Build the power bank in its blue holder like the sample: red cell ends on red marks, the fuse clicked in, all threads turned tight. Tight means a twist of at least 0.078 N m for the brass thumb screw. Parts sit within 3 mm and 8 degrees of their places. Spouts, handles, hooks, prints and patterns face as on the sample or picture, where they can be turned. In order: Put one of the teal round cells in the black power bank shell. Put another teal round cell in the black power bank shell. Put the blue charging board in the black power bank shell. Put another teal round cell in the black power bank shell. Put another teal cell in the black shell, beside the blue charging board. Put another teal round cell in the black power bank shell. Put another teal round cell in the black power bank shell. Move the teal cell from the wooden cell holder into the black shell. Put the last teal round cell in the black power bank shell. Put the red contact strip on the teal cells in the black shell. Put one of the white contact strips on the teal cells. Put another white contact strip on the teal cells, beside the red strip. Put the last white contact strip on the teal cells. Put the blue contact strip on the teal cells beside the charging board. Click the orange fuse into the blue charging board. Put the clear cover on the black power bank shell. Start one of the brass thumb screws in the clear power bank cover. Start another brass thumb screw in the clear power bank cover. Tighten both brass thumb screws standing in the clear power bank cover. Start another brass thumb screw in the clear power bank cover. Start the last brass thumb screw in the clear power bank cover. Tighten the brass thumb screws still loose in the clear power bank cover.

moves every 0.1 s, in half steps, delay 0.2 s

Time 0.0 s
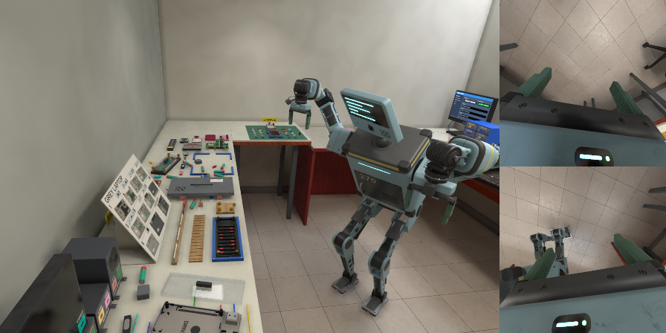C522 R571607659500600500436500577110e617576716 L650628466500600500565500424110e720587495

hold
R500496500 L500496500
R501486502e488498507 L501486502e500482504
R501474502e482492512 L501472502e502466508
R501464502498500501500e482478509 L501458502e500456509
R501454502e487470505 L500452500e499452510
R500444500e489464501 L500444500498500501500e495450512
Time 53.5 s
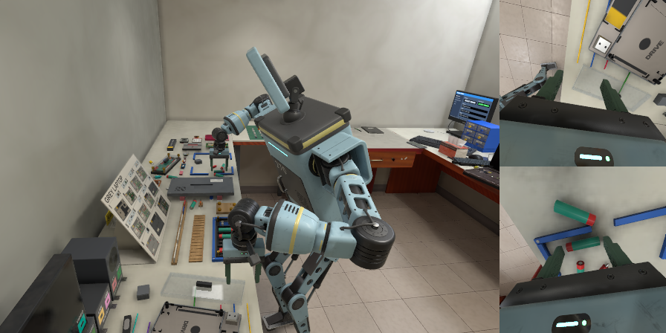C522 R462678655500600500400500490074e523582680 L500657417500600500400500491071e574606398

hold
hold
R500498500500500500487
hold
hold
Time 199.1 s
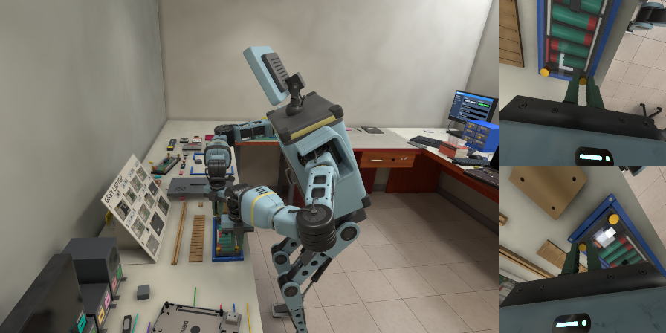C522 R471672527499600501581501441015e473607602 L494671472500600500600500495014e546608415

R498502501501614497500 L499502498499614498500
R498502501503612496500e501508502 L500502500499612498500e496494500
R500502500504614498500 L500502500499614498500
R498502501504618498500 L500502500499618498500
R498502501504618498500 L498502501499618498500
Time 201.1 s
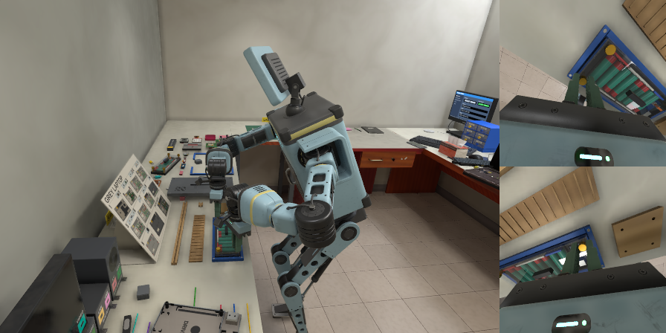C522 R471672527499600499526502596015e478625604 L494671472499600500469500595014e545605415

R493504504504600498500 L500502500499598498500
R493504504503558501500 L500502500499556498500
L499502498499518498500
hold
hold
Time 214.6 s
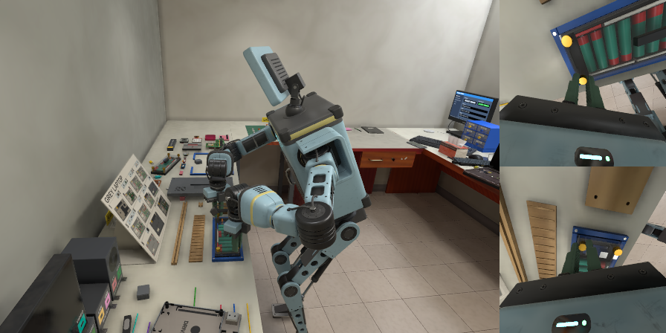C522 R471672526499600500587501549014e480629602 L494672472500600500545500589014e546606415

R495502503501402502500 L498500501500402500500
R496502502501384502500e485470506 L500498500500384500500
R500500500501382502500 L500500500500382500500
R502498499501384502500 L500500500498382501500
R502498499500386500500 L500500500498386501500
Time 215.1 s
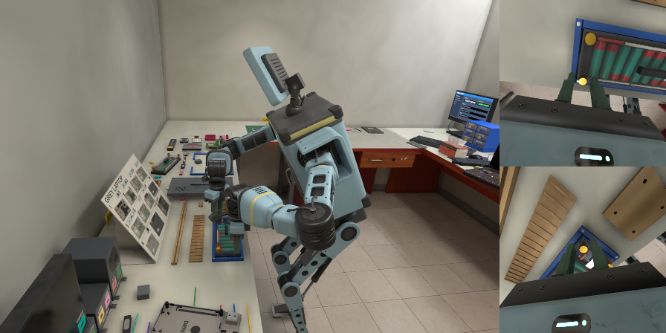C522 R470672527498600500532500595029e477623603 L494672472500600501475499597029e546607415

R500500500500386500500e490474503 L500500500501388502500e502496499
R500500500499388503500 L500500500501388502500
R500498500499388503500 L500498500500386500500
R502500499500386500500 L500500500500386500500
R500502500501386502500e495478498 L500500500500386500500
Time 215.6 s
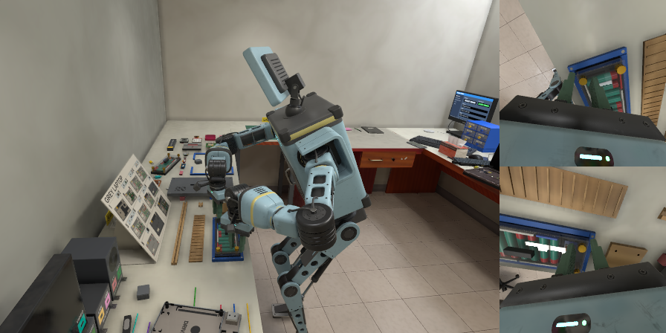C522 R470672527498600500432499574029e475617604 L494672472500600500403499525029e546608415

R500500500501388502500 L500500500501388502500
R500498500501388502500 L500500500501388502500
R502500499501386502500 L500500500500386500500
R502500499501386502500e496482500 L500500500500386500500
R500500500500388500500 L498500501500388500500e499498498
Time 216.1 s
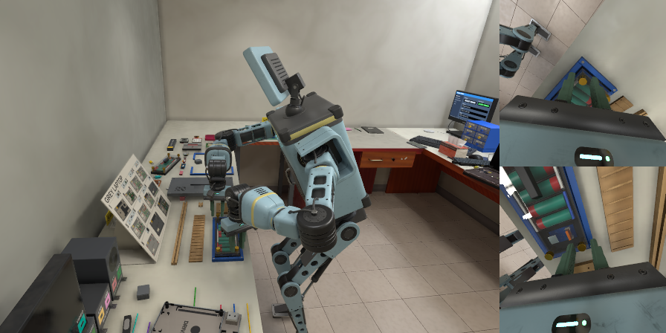C522 R470672527498600500406498466029e474613604 L494671472499600500440500420029e547609415

R500498500500388500500 L500500500501388502500
R500500500499388503500 L500500500501388502500
R502500499499386503500 L500500500500386500500
R500500500501386502500e497482499 L498500501500386500500
R500500500501388502500 L500500500501388502500
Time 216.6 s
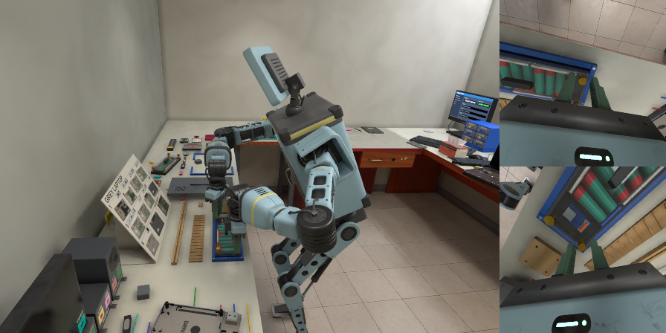C522 R471672527498600500484499401029e474609604 L494671472499600500541500409029e547610415

R499500498500386500500 L501500497501386502500
R502500499500386500500 L502500499500386500500e500500500
R500500500499388503500 L500500500500386500500
R500500500499410503480 L498500501500410500480
R500500500500490500500e499494498 L500500500500492500500
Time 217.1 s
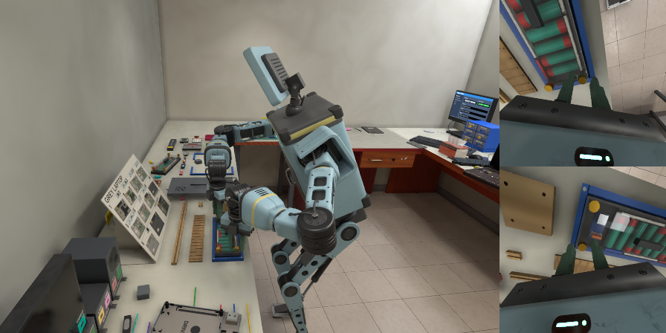C522 R471672527499600500572501430029e473606603 L494671472500600500598500482029e547610416

R500498500499570498500e499498498 L500500500500572500500
R500500500499608498500 L500500500500606500500
R500500500499614498500 L500500500500612500500
R500500500498614496500 L500500500500614500500
R500500500498614496500e501508502 L500500500499614498500e497490499
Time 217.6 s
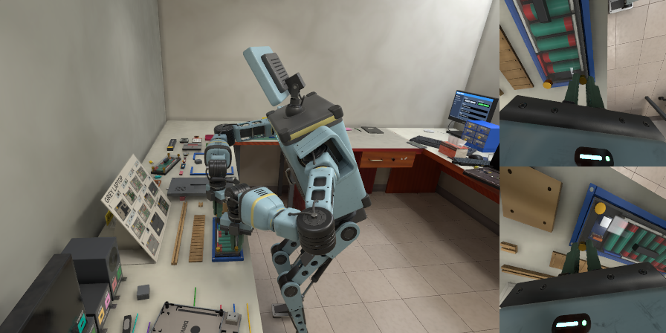C522 R470672527498600500548501412014e473607603 L494671472499600500588501453014e547610416

R500500500498614496500 L500500500499614498500
R499500498498612496500 L500500500499614498500
R499500498499612498500 L500500500499614498500
R499500498499614498500e501512502 L500500500499614498500
R499500498499614498500 L500500500497614499500
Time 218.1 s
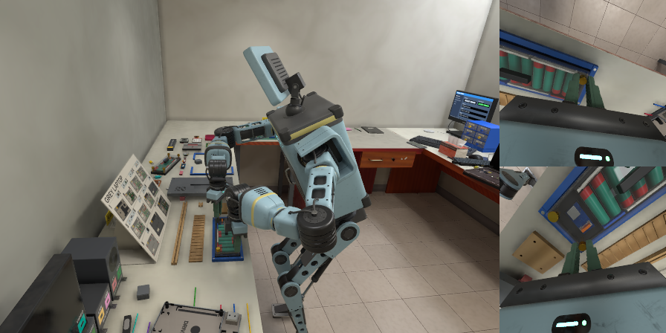C522 R471672527498600500446499416014e474611604 L494671472499600501501501400014e547609415

R497500499499614498500 L500500500497612499500
R497500499498614496500 L500500500499612498500
R497500499498612496500e504512503 L500500500500612500500e497490499
R497500499499612498500 L500500500498614501500
R497500499499614498500 L500500500498614501500
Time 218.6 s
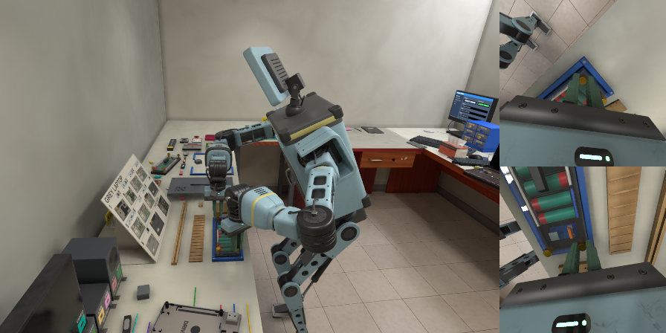C522 R471672527498600500400498507014e475615604 L494671472500600501413500451014e547608415

R496500500499614498500 L500500500500614500500
R496500500499614498500 L500500500499612498500
R496500500499614498500e505516502 L499500498497612499500
R496500500497614499500 L499502498498614501500
R494500501497614499500 L499502498499614498500
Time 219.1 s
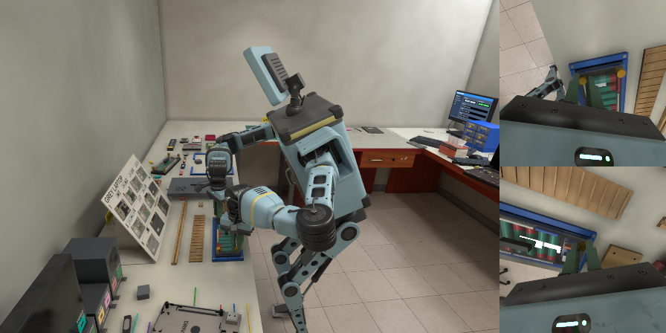C522 R471672527498600501458498591014e476620603 L494671472500600501415499552014e546608415

R494500501499616498500 L500500500499616498500
R494500501499618498500e507522501 L500500500497618499500e496492500
R495500503499620498500 L500502500497620499500
R500500500500460500500 L500500500500460500500
hold
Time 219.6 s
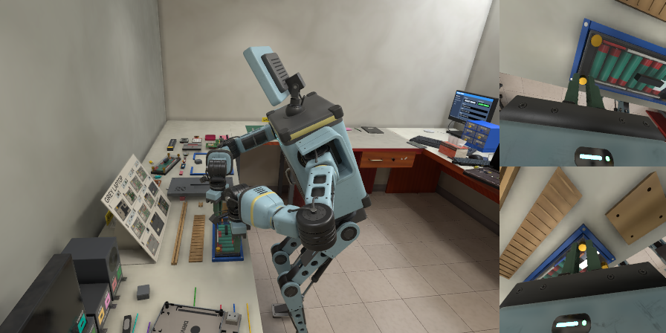C522 R471672527499600500568500573014e479626603 L494672472500600500517500598014e546606415

hold
hold
hold
R498500501501524502500 L498500501502524499500
R498500501501550502500 L498500501502550499500
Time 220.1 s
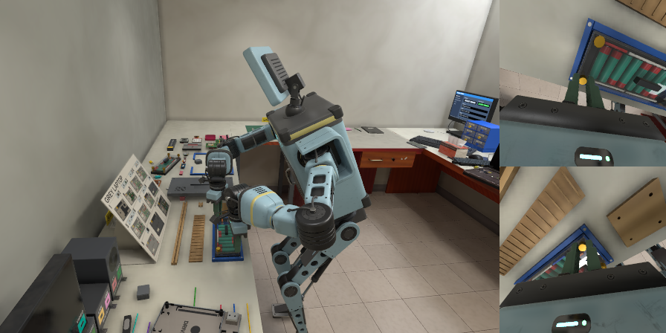C522 R471672527500600501535500594014e478624603 L494672472500600500478500598014e546607415

R498500501500560500500 L500500500502562499500
R498500501502558499500 L500500500500558500500
R498500501502538499500 L500500500500536500500
hold
hold
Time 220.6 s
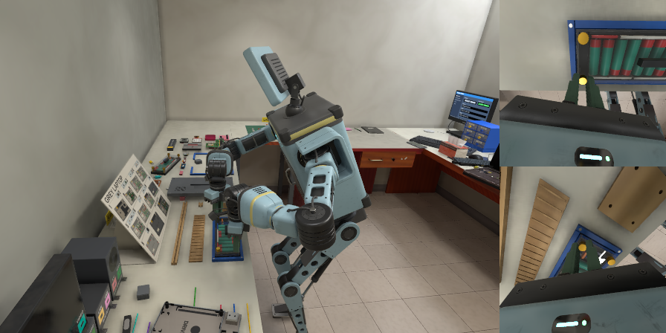C522 R471672527499600501570500571014e480628602 L494672472500600500520500598014e546607415

R498500501500502500511 L500500500500502500510
hold
hold
hold
L500498500
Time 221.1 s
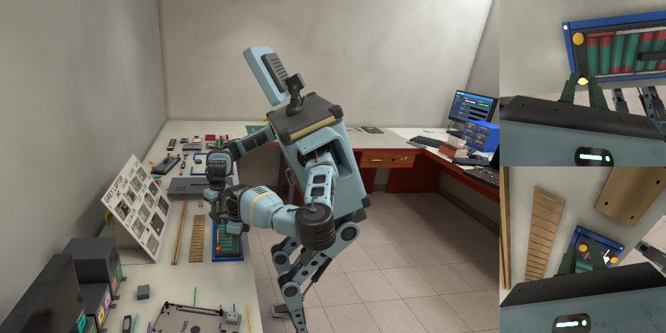C522 R471672527499600501572500569025e480628602 L494672472500600501522499597024e546607415

R500490500 L500488500
R500476500 L500476500
R500458500e488470499 L500460500
R501444502500498500507e479448502 L501444497500500500508
R500422513e473428512 L501422486
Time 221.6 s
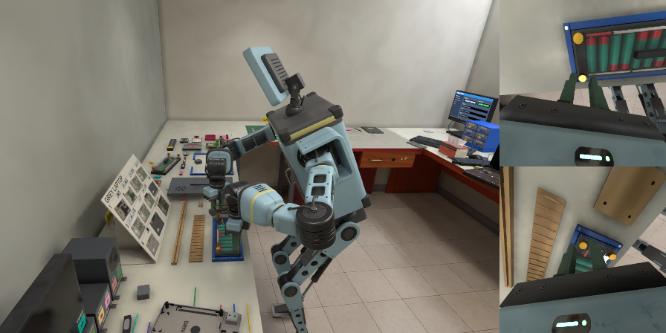C522 R471666527499600501572500569025e478625602 L494665472500600501523499597024e546605415

R499410528500500500525e470416525 L504410473502500499525
R495432550e474432548 L507432453
R492470566500500500514e480454565 L509470436500500500514
R494490556e489474556 L506492444
R497496536 L503498464
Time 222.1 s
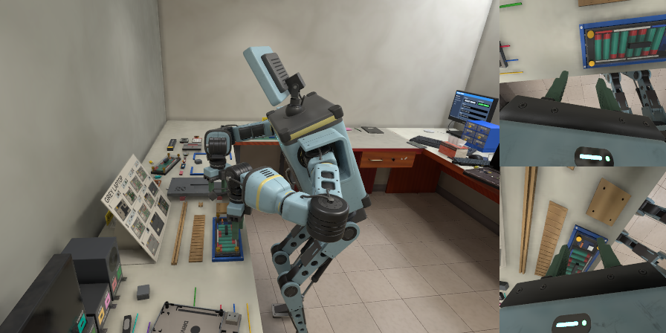C522 R470650537499600501572501569060e472607613 L495649462500600501523499597060e555598412

R498502517502500499500 L502500483
L501500493
L499500498
hold
hold
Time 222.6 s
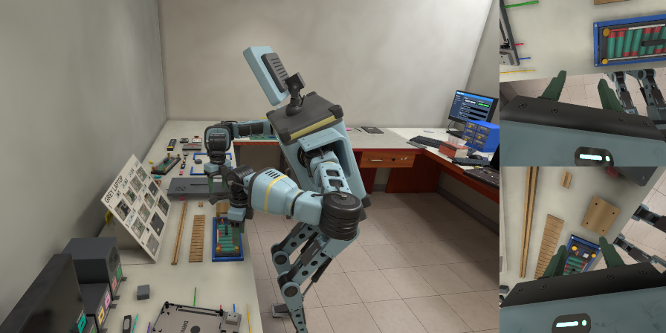C522 R470650542499600501572500569060e471606617 L496649457500600501523499597060e559596412

hold
hold
hold
hold
hold
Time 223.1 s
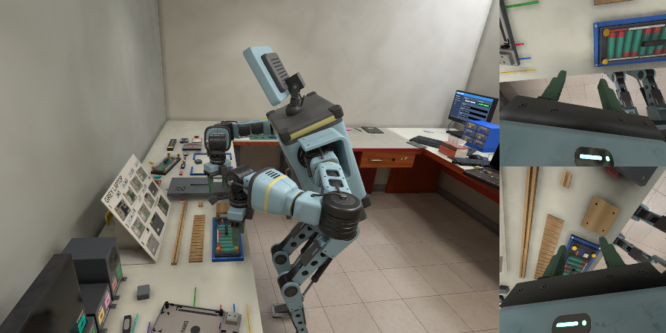C522 R470650542499600501572500569060e471606617 L496649457500600501523499597060e559596412

hold
hold
hold
hold
hold
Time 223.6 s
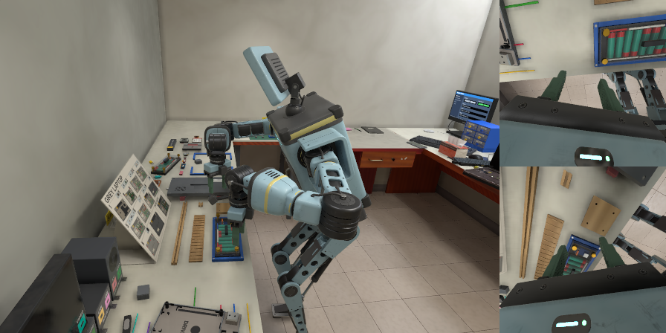C522 R470650542499600501572500569060e471606617 L496649457500600501523499597060e559596412

done
